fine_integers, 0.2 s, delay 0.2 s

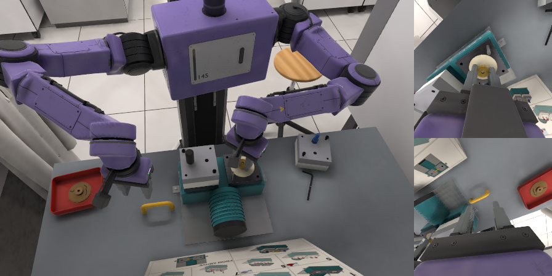R 436 -319 180, 0 0 -100, -44 -90 0, 44. L 409 -30 120, 0 0 -100, 81 58 0, 27. Base. Camera 770 -243 807, -56 17 -81, 30 95 -1
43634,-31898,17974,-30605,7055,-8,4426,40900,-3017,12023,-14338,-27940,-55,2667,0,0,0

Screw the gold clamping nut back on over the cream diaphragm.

43642,-31878,18024,-30607,7064,-29,4426,40913,-3024,12013,-17908,-25833,-16,3967,1,-7,3
